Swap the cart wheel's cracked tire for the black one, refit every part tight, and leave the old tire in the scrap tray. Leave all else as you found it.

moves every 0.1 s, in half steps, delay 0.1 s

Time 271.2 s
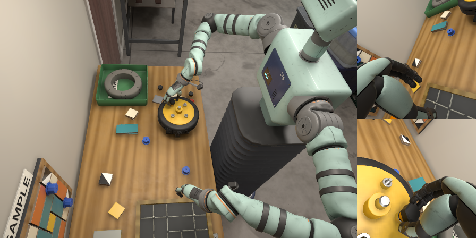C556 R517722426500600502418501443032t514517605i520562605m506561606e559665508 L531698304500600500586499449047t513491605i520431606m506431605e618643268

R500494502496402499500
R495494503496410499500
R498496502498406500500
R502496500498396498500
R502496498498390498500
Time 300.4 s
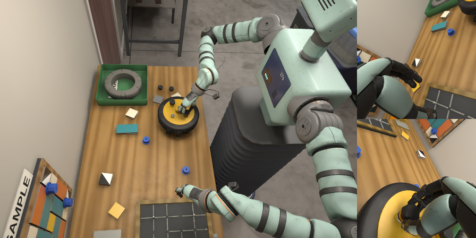C556 R534722411501600500411501455021t512522604i521556605m505555605e560682496 L531698304500600500586499449047t513491605i520431606m506431605e618643268

R502496498502606502500t502512497i498492498m501495498e565608379
R502496498502570502500t501505499i499497499m500498499
R504496501502526502500t501500500i500501500m500501500
Rt501499500i500502500m499501500
Rt501498500i500502500m500501500
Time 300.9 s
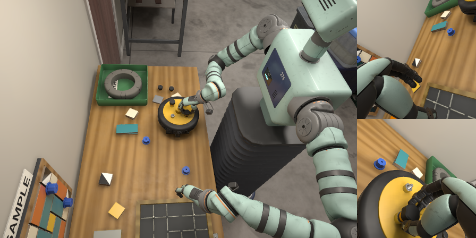C556 R534722410501600500404501526023t511522604i521557605m505556605e572702474 L531698304500600500586499449047t513491605i520431606m506431605e618643268

Rt501498500i500502500m500502500
Rt501497500i500503500m500503500
R502496500500498502500
R502498500500464502500i500502500m500503500
R502498502500418500500
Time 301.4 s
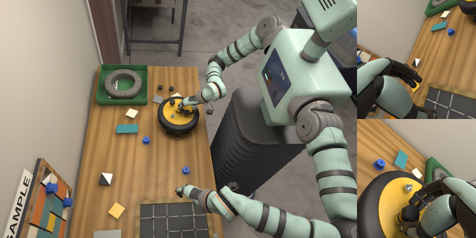C556 R534722410500600500402500522030t513518604i521561605m504560605e572702474 L531699304500600500586499449047t513491605i520431606m506431605e618643268

R498498508500396498500i499500500m501501500
R499496506498390498500
R502496502498388498500
R504494501498388498500
R504494501498390498500
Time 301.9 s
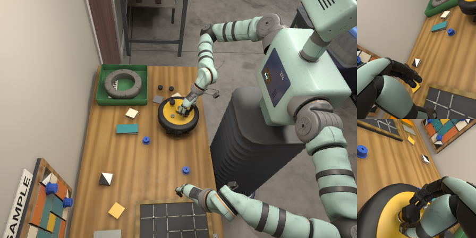C556 R534723411500600502428502430031t513517604i520561605m505561605e559677499 L531698304501600500586499449047t513491605i520431606m506431605e618643268

R500496502497390497500
R495496503497392497500
R493494503498394500500
R498494500498392500500
R502494498497390497500
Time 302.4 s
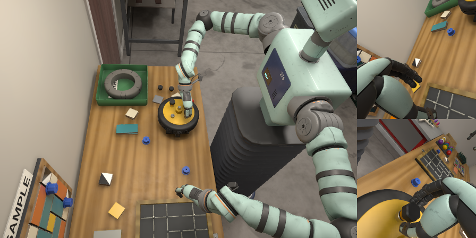C556 R533722411499600502523502403031t513517604i520561605m505561605e551659499 L531699304501600500586499449047t513491605i520431606m506431605e618643268

R504494499498390498500
R504494499500390498500
R502496498500390500500
R502496500500390500500
R504498501502390500500
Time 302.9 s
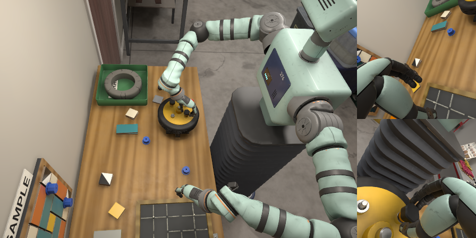C556 R533722410500600499596500472031t513517604i520561605m505561605e543661479 L531699304501600500586499449047t513491605i520431606m506431605e618643268

R503498503502390500500t500501500i500498500m500498500
R503496503502392502500t500504500i500495500m500495500
R503496503502396502500i500495500m500495500
R502498502502430500500t500504500i500495500m500495500
Rt500503501i500500499m500495500
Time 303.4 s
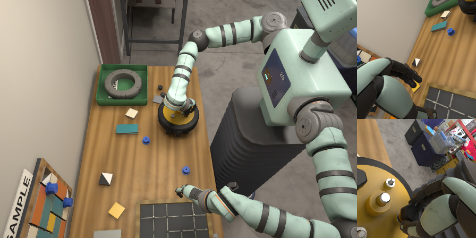C556 R534722410500600500576500565025t513520604i520558606m505557605e540658459 L531698304501600500586499449047t513491605i520431606m506431605e618643268

R501498504500496502500t500501501m500500499
R499498504500502502500t500503499i500495499m500498499
R500498502500536500500t501509497i499493499m500496498
R502498502500582500500t501509497m500494498
R502498502500604500500t501509498i499493499
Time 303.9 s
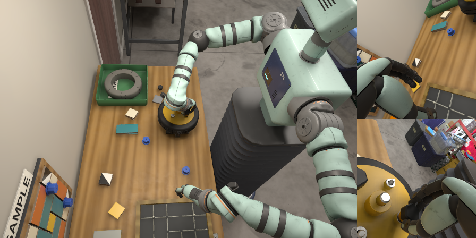C556 R534722410500600500585500553022t512522604i520557605m505556605e540657458 L531699304500600500586499449047t513491605i520431606m506431605e618643268

R500498502500610500500t502511497m500494498
R499498504500610500500t502512497i499492498
R501498504500610500500
R501498504500610500500e523506591
R501498504500610502500i499493498
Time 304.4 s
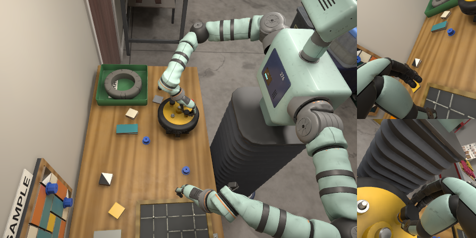C556 R534722410500600501589500454021t512522604i520556605m506556605e543661478 L531698304500600500586499449047t513491605i520431606m506431605e618643268

R501498504500610502500
R501498504498610502500
R501498504498608502500
R503498505498604500500
R505498503498604500500e532536531
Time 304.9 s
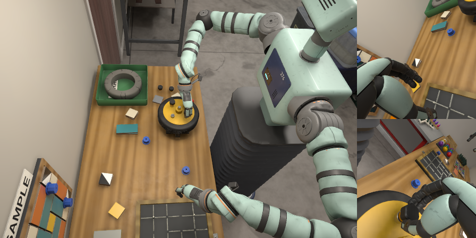C556 R533722410500600502505502400021t512522604i521557605m506556605e550659499 L531698304500600500586499449047t513491605i520431606m506431605e618643268

R505500503500606500500
R505498503500610502500e534584493
R503498503499612504500
R504498501499612504500
R504498501500612502500t504512497
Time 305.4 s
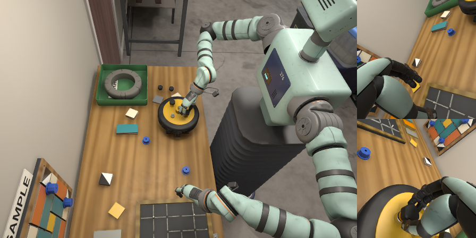C556 R534722411501600501417501444021t512522604i521556605m506556605e558674500 L531698304500600500586499449047t513491605i520431606m506431605e618643268

R504498501500610502500
R504496501502608502500t503511497i498494499
R502496498502576502500t501505499i499497499m500498499
Rt499500500i501500500m500501500
R504496501502506502500t500499500i501501500m500501500e502504490
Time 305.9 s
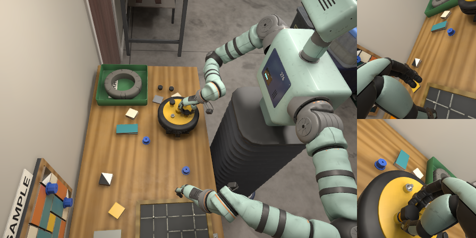C556 R534722410501600499403501526022t512522604i520557605m506556605e568698477 L531699304501600500586499449047t513491605i520431606m506431605e618643268

Rt500499500i500502500m500502500e497498497
R500498502500468500500t500498500i500502500m500502500e478472534
R500498502500424500500t500497500i500503500m500503500
R502496502500398500500
R501496504498390500500m500502500
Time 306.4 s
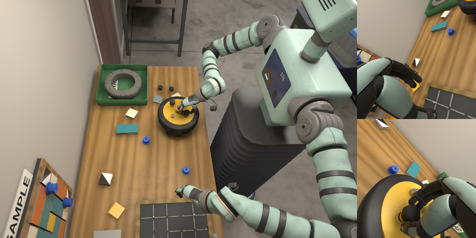C556 R534722410500600501400501490029t512519604i521560605m506560605e563691484 L531699303500600500586499449047t513491605i520431606m506431605e618643268

R501496504498388500500t501499500i499501500
R502496502498388498500t501499500
R502496500498388498500
R500496500498390500500
R498494502498392500500
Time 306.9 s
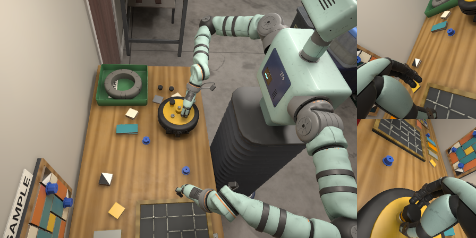C556 R534723411500600502460502408031t513517604i520562605m506561605e556668502 L531698304500600500586499449047t513491605i520431606m506431605e618643268

R495494503498396498500
R498494500497396497500
R502494498497392497500
R504494499498390498500
R504496499500390500500
